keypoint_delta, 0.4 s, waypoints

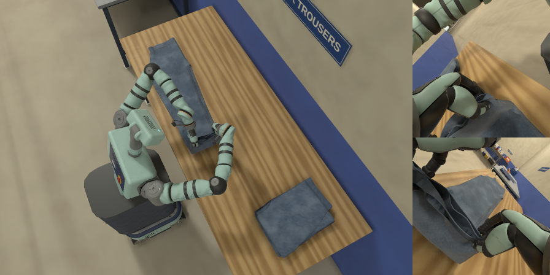R 16 1583 814, 0 100 1, -44 -1 90, 3, tips 12 32 103, 18 48 104, 3 48 104. L -113 1584 750, 0 100 0, -44 0 90, 2, tips 13 -34 102, 17 -48 104, 3 -49 104. Base. Camera 1710, -2 90 45, 100 3 0

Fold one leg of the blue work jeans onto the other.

R499500502499500503503500495t501509497i499494498m500498500 L499500501502499496498499504t501494498i500506498m500502499 B500603500
